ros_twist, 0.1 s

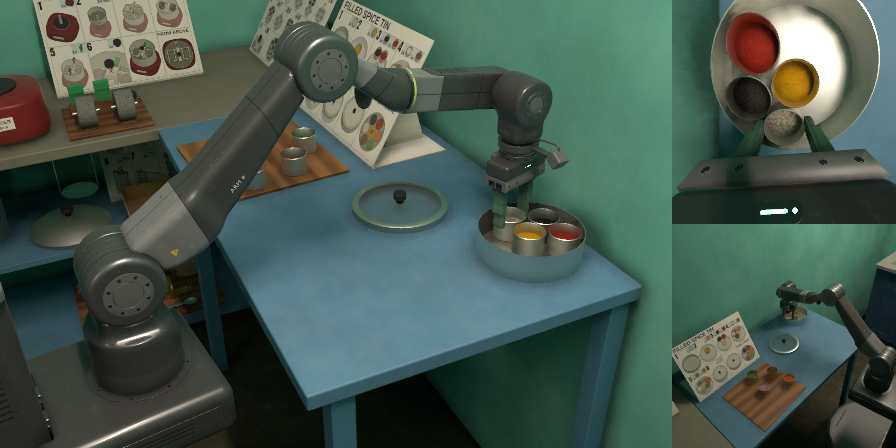R 742 -114 49, 0 0 -100, -99 -17 0, 56. Base. Camera -105 -955 743, 42 74 -52, 86 -51 -4

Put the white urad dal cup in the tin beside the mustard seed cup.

twist: {linear: {x: 0.002, y: -0.008, z: 0.004}, angular: {x: 0.00, y: 0.00, z: 0.00}}
gripper: {position: 0.071}
cmd_vel: {linear: {x: 0.000, y: 0.000}, angular: {z: 0.00}}
